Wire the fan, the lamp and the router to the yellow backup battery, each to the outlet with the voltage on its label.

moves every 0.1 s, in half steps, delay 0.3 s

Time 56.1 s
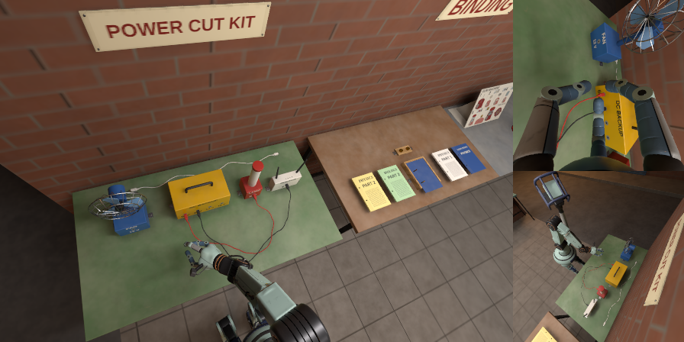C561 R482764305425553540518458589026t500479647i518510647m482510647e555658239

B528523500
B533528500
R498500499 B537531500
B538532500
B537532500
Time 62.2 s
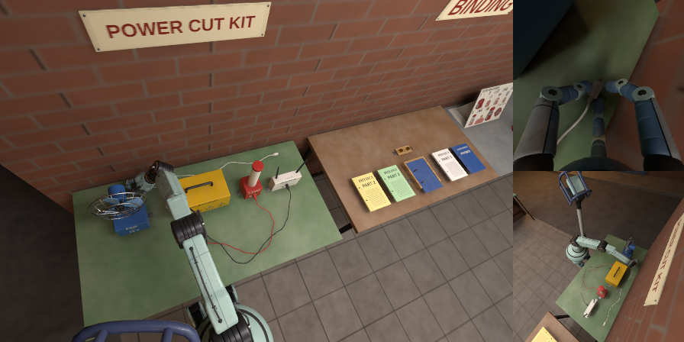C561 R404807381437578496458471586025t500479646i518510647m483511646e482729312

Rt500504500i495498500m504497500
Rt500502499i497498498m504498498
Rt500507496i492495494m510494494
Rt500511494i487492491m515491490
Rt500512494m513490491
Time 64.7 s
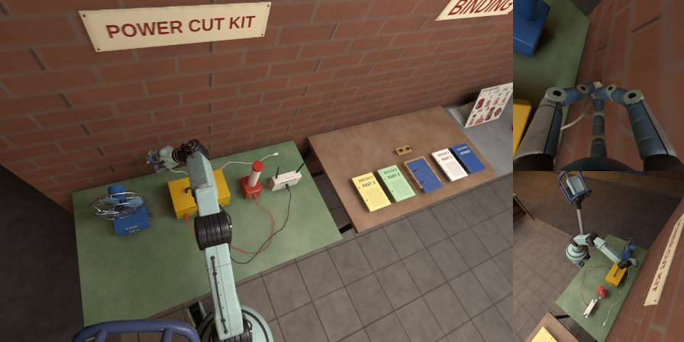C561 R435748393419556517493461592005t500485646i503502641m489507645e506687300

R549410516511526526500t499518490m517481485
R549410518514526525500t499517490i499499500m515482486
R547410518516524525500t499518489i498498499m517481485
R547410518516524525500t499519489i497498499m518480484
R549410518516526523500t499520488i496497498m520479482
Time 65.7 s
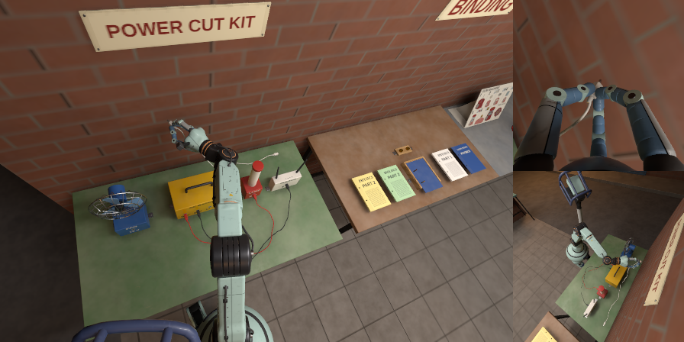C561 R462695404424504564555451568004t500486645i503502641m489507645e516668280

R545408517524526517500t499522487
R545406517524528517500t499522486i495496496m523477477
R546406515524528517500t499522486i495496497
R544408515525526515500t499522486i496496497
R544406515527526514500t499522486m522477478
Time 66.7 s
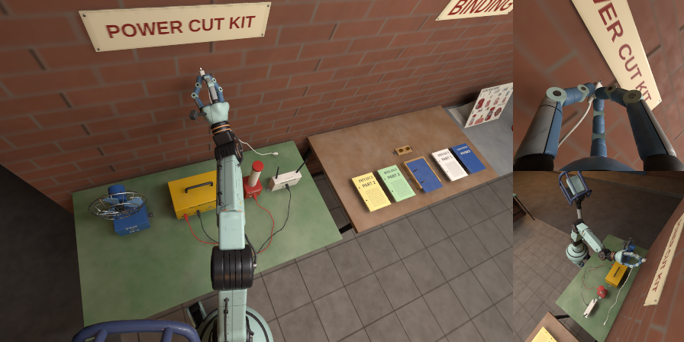C561 R489642413466452581589456511004t500486645i502502641m489507645e516665276

R525436501507506504500t498522486i498497499
R517454499t498522486
R511470499t498517490i504500502m516481485
R506486500t498516491i505501503m515482486
R502496499t498518490m517481485
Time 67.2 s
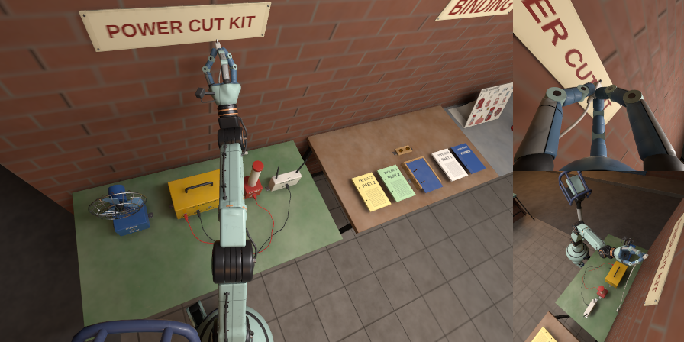C561 R498621414478441577592460495004t500486645i503502641m489506645e517667279

Rt498518489i501500500
Rt499518489i487494490m519482484
Rt499519489m519481484
Rt499518489i494498496m517479484
Rt498519489i497499498m518479483
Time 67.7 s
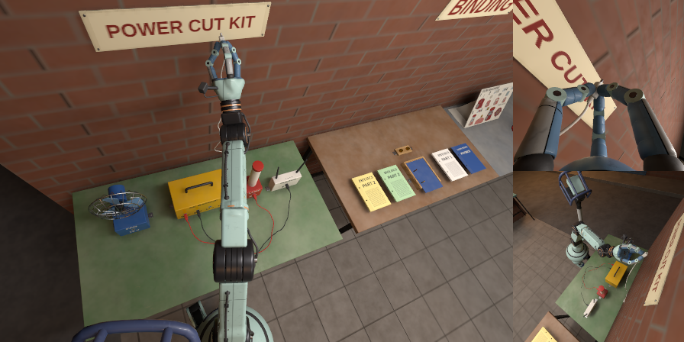C561 R500618413478441577592460495006t500486645i506502643m489507645e518667279

Rt498519489i497499499
Rt498519489i498499499
Rt498519489i498499500
Rt498519489
Rt498519489
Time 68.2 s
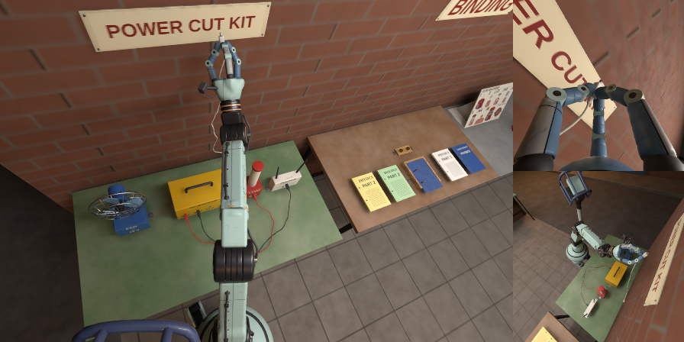C561 R499618413478440577592460495004t500486645i503501640m489507645e518667279

Rt498519488
Rt498519489
Rt498519489
Rt498519489
Rt498519489
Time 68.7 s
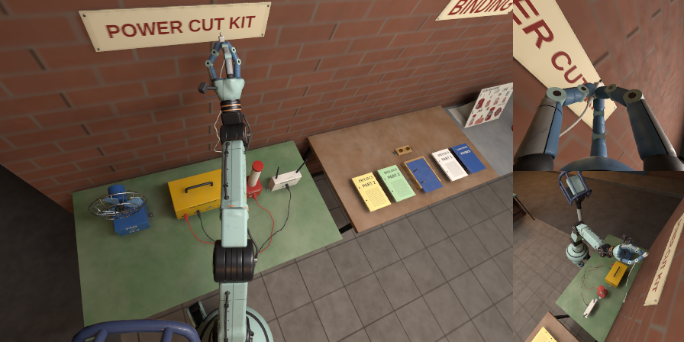C561 R499618413478440577592460495004t500486645i503501641m489507645e518667279

Rt498519488
Rt498519488
Rt498519488i498499499
Rt498519488
Rt498519489
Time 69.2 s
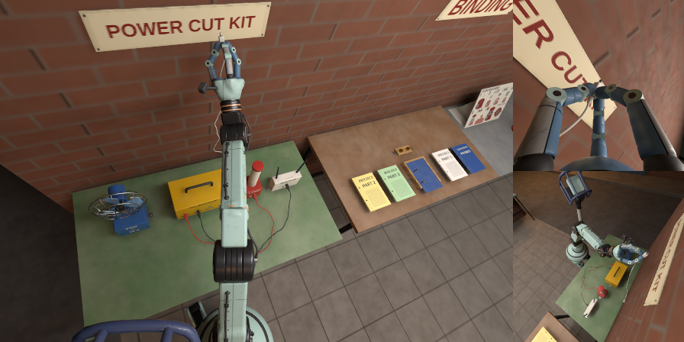C561 R499618413478440577592460495004t500486645i503501641m489507645e518667279

Rt498519489
Rt498519488i499498499
R504490501t498519488
R512474501t498519488
R523464500t498519489
R534458499t498519489
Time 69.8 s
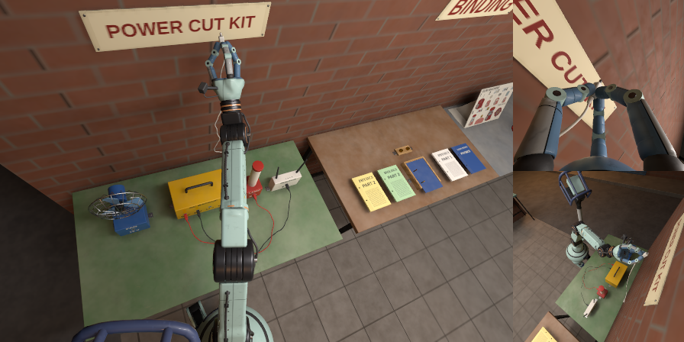C561 R500618413478441577592460495004t500486645i504501641m489507645e518667279

R542462500t498519489
R548470499t498519489i499498500
R548480499t498519489
R540490499t498519489
R525496499t498520488
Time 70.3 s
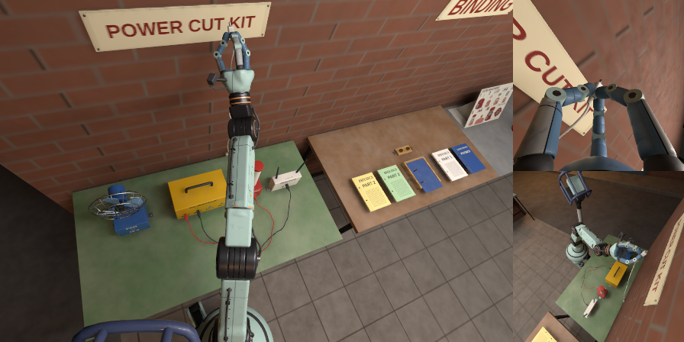C561 R508608413478441577592460495005t500486645i504501641m489507645e521668281

R511498499t498520489
Rt498519489
Rt498519489
Rt498520488
Rt498520488
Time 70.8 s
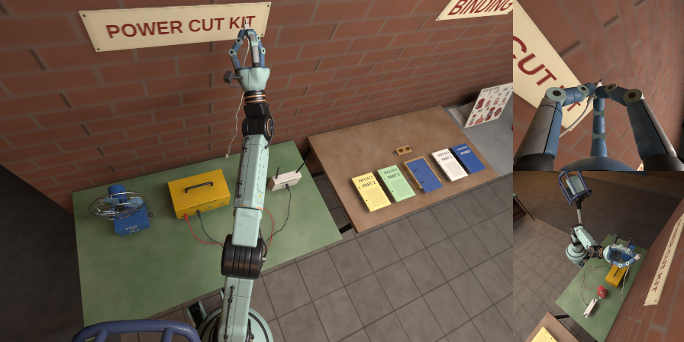C561 R515606413478441577592460495005t500486645i504501641m489507645e523668282

Rt498520488
Rt498520488 B499500500
Rt498520488 B498500500
Rt498520488 B497500500
Rt498520488 B497500500
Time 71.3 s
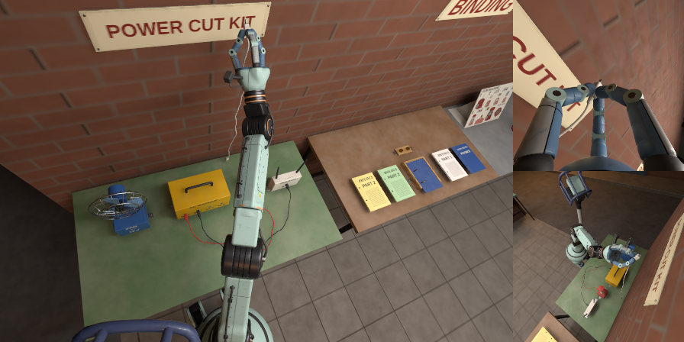C561 R515606413478440577592460495005t500486645i504501641m489507645e523668281

Rt498520488 B496500500
Rt498520488 B495501500
Rt498520488 B494501500
Rt498520488i499498499 B494501500
Rt498520488 B493501500
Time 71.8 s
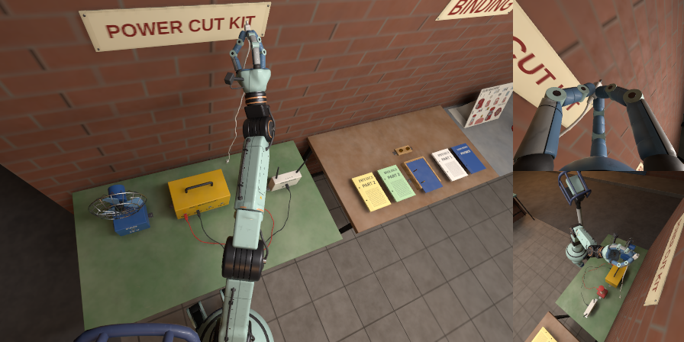C561 R516606412478441577592460495005t500486645i504501641m489507645e524668280

Rt498520488 B492501500
Rt498519488 B491501500
Rt498519488 B490501500
Rt498520488 B489501500
Rt498519489 B489501500
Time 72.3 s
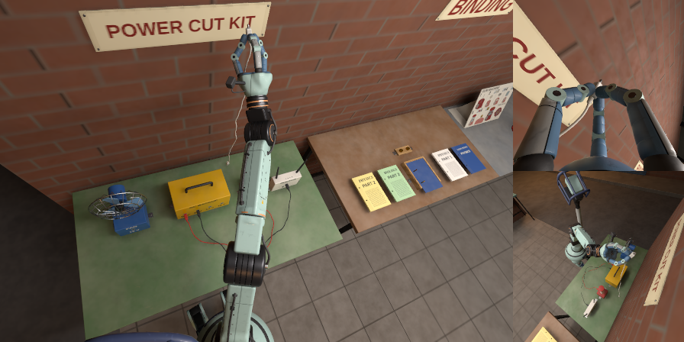C561 R517606408478440577592460495005t500486645i504501641m489507645e525668276

Rt498519489 B489501500
Rt498519489 B488501500
Rt498519489 B487502500
Rt498519489 B486502500
Rt498519489 B486501500
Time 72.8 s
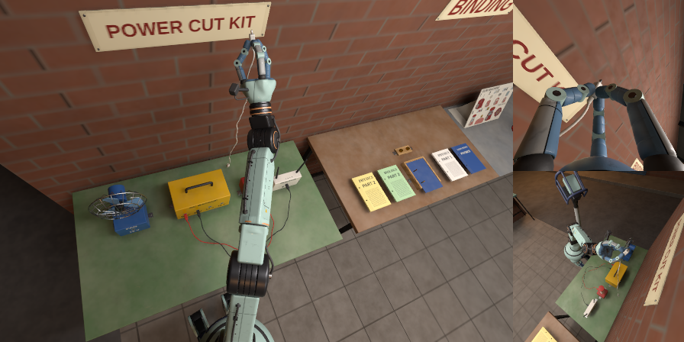C561 R520606402478440577592460495005t500486645i504501641m489507645e528668270

Rt498519489 B485501500
Rt498519489 B485502499
R500500500t498519489 B485502499
Rt498519489i500498500 B485502500
Rt498519489 B484502500
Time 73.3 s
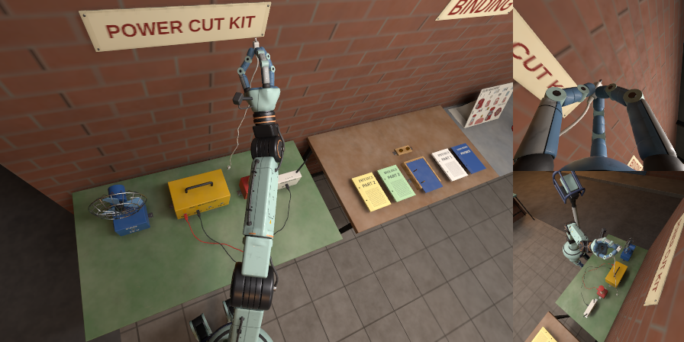C561 R523606395478440577592460495005t500486645i504501641m489507645e531668262

Rt498519489 B483502500
Rt498519489i499498499 B483501500
Rt498519489 B484501500
Rt498519489 B484502500
Rt498519489 B483502500
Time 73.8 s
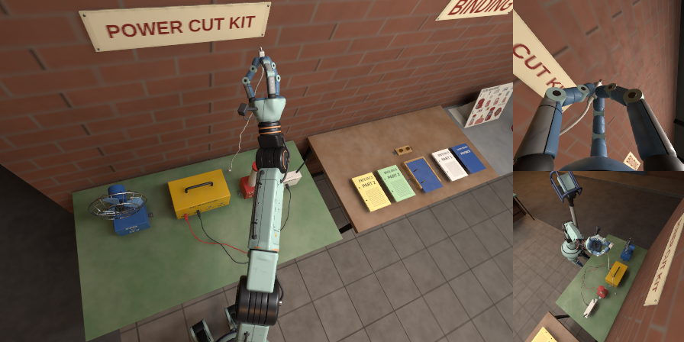C561 R526606386479440577592460495005t500486645i505501642m489507645e534668254

Rt498519489 B482502500
Rt498520489i498498499m519479483 B483502500
Rt498520488i497498498m519479482 B483502500
Rt498521488m520478481 B483502500
Rt498521488i496497498 B483502500
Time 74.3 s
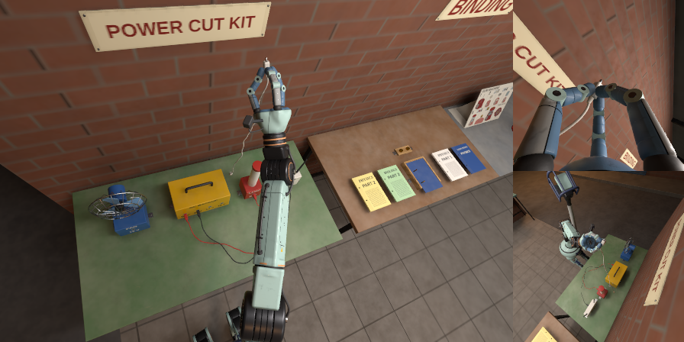C561 R530606378479440577592460495005t500486645i505501642m489507645e537668245

Rt498521487m521478480 B483502500
Rt498521488i496497497 B484502500
Rt498521488m521477480 B484502500
Rt498521488 B484502500
Rt498521488 B484501500
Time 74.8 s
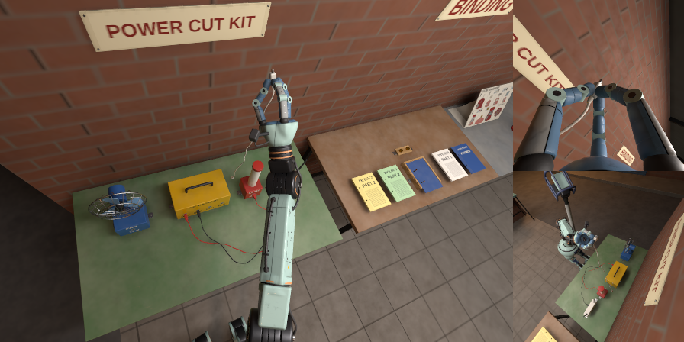C561 R533606369479440577592460495005t500486645i505500642m489507645e541668237

Rt498521488 B485501500
Rt498521488i497498498 B486502500
Rt498521487 B486502500
Rt498521487 B486502499
Rt498521487 B486501499
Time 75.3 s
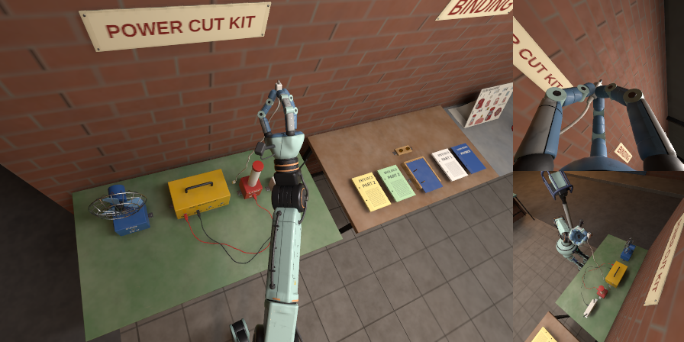C561 R536606361479440577592460495005t500486645i504500641m489507645e544668229

Rt498521487 B487501500
Rt498521487 B488501500
Rt498521487 B488502500
Rt498521487 B489501500
Rt498521487 B490501500
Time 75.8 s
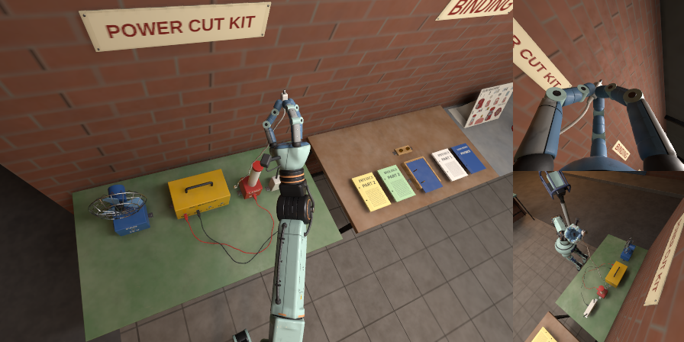C561 R539606354479440577592460495005t500486645i505500641m489507645e547668222

Rt498521487 B491501500
Rt498521487 B491501500
Rt498521487 B492501500
Rt498521487 B493501500
Rt498521488i497498499 B494501500
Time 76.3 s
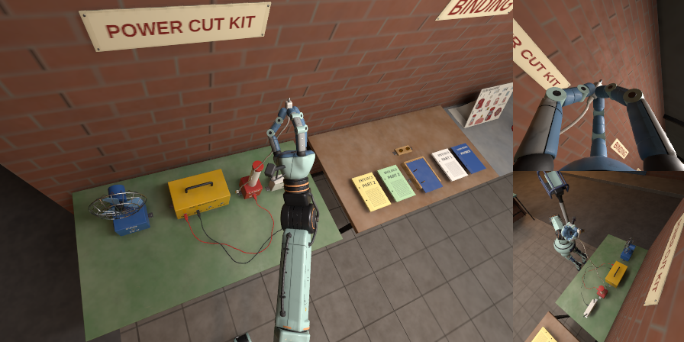C561 R541606349479441577592460495005t500486645i505500641m489507645e549668217

Rt498521488 B495500500
Rt498521487 B495500500
Rt498521487 B496501500
Rt498521487i497499498 B497501500
Rt498521487
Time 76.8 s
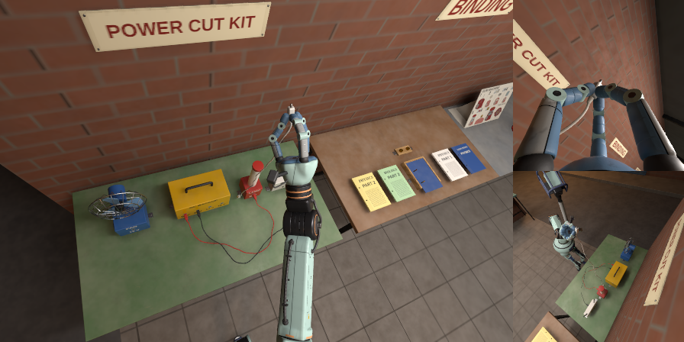C561 R542606345479440577592460495005t500486645i504500642m489507645e550668214

Rt498521487 B499500500
Rt498521487
Rt498521487m520477480
Rt498521487
Rt498521488
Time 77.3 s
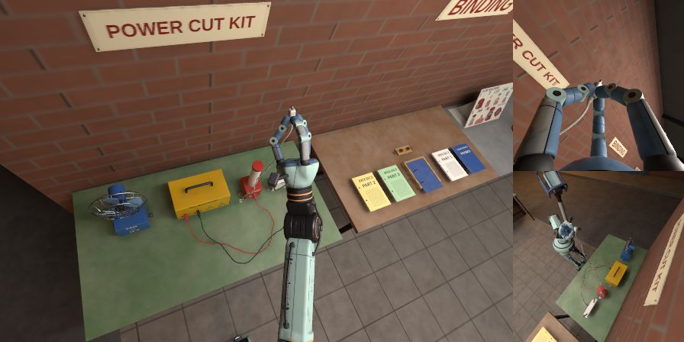C561 R543606344479441578592460495005t500486645i504500641m489507645e550668213

Rt498521487
Rt498522487m521477480
Rt498522486i496498498m521477479
Rt498522486m522477479
Rt498522486
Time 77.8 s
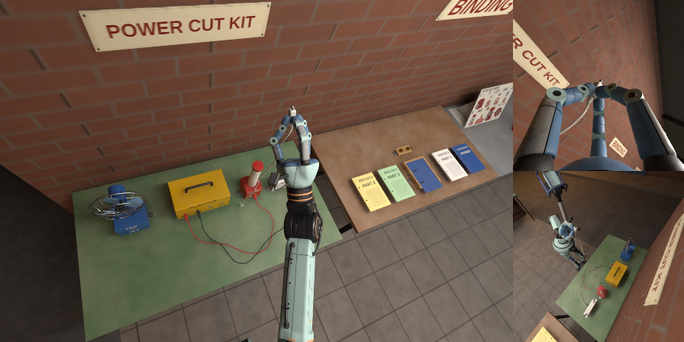C561 R543606344479440577592460495005t500486645i504500641m489507645e550668213

Rt498522487m521476479
Rt498521487
Rt498521487m521477480
Rt498521487
Rt498522486m521476479
